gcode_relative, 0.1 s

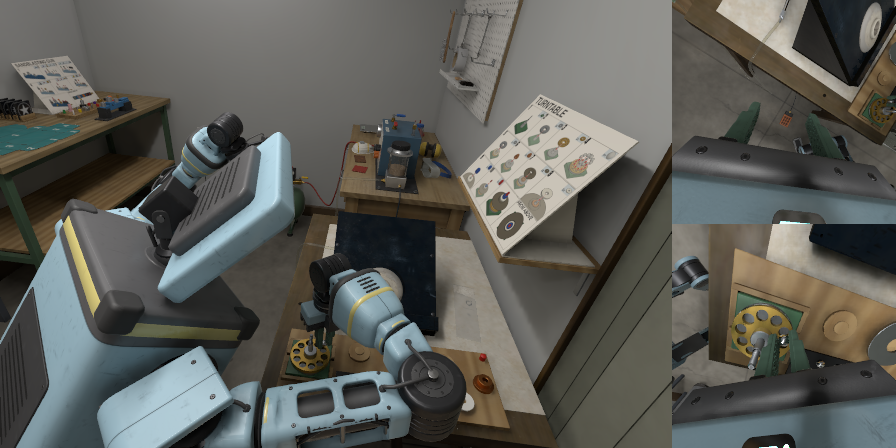R 423 -123 72, -1 0 -100, 97 -24 -1, 15. L 484 272 280, 38 -19 -91, -42 -91 1, 65. Base. Camera 26 -569 756, 58 64 -51, 77 -63 8

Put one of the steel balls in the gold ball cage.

T1 G91 G1 X0.0 Y0.0 Z0.0 A0.0 B0.0 C0.0 S13.0
